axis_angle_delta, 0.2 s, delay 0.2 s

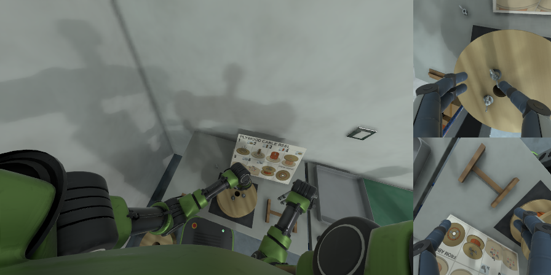R 352 -422 188, 0 0 -100, -56 83 0, 112, tips 0 -65 145, 12 64 147, -12 64 147. L 361 -112 153, 2 28 -96, -5 -96 -28, 56, tips 0 39 146, 12 -34 146, -12 -34 146. Base. Camera 103 9 1033, 55 9 -83, 15 -99 0

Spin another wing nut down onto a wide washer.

right position: 0.0 0.0 0.0; gripper: 11.2; thumb: 0.0 0.0 0.0; index: 0.0 0.0 0.0; middle: 0.0 0.0 0.0
left position: -0.2 2.8 -0.1; rotation: 0.38 0.77 -0.52 0.2; gripper: 5.3; thumb: 0.0 -0.3 -0.1; index: 0.0 0.0 0.0; middle: 0.0 0.0 0.0
base: 0.0 0.0 0.0
